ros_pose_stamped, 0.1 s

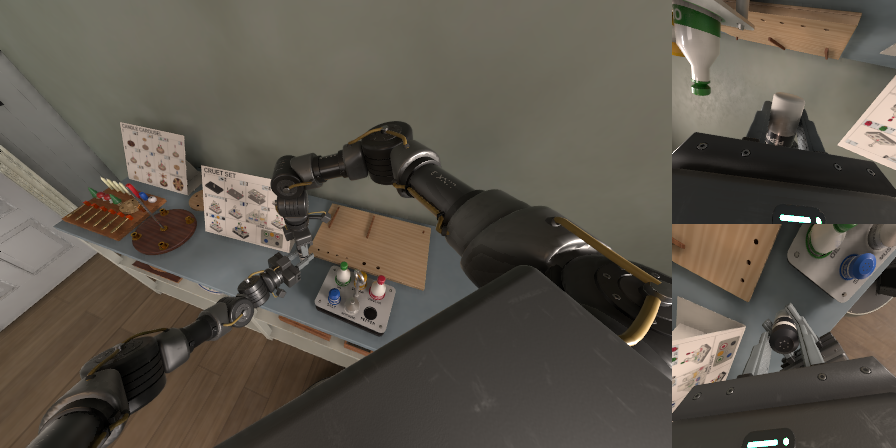R 551 -127 191, 0 0 -100, -100 5 0, 36. L 554 -137 143, 35 -93 -13, 93 35 -1, 34. Base. Camera 119 -35 815, 58 -29 -76, -45 -89 0
right_pose: {position: {x: 0.5507, y: -0.1272, z: 0.1912}, orientation: {x: 0.690, y: -0.724, z: 0.001, w: 0.001}}
right_gripper: {position: 0.0360}
left_pose: {position: {x: 0.5542, y: -0.1366, z: 0.1432}, orientation: {x: 0.425, y: 0.621, z: -0.377, w: 0.541}}
left_gripper: {position: 0.0337}
base: {forward: 0.0000, left: 0.0000, turn_left: 0.000}

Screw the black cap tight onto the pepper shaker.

right_pose: {position: {x: 0.5509, y: -0.1260, z: 0.1918}, orientation: {x: 0.475, y: -0.880, z: 0.001, w: 0.001}}
right_gripper: {position: 0.0000}
left_pose: {position: {x: 0.5538, y: -0.1380, z: 0.1433}, orientation: {x: 0.429, y: 0.620, z: -0.373, w: 0.541}}
left_gripper: {position: 0.0001}
base: {forward: -0.0001, left: 0.0000, turn_left: 0.000}
